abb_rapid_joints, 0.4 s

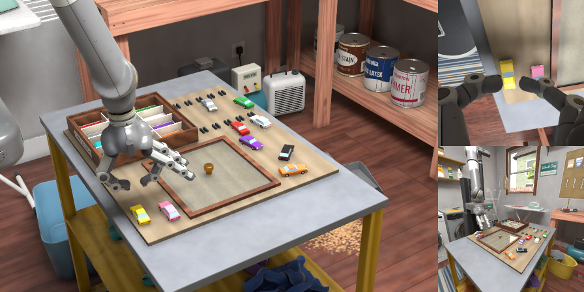R joints 39 20 8 140 -10 20 -18, 378 -180 84, 5 -1 -100, 97 -24 5, 22, tips 0 -24 158, 30 124 157, 0 22 161, -30 124 157. Torso joints 770. Base. Camera -33 -1313 914, 42 74 -52, 86 -51 -4
MoveAbsJ [38.5,20.0,7.8,139.8,-9.9,19.9,-18.0], vmax, fine, tool0;
g_MoveTo 22.0;
Set_thumb [0.0,-23.8,157.8];
Set_index [30.3,124.4,157.1];
Set_middle [0.0,21.6,160.5];
Set_ring [-30.3,124.3,157.1];
Set_torso [770.2];
Set_base [0.0,0.0,0.0];

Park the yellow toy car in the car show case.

MoveAbsJ [44.2,25.8,9.1,137.1,-13.1,17.6,-27.6], vmax, fine, tool0;
g_MoveTo 21.5;
Set_thumb [0.0,-23.5,157.7];
Set_index [30.3,124.4,157.0];
Set_middle [0.0,22.1,160.4];
Set_base [0.2,0.0,0.0];
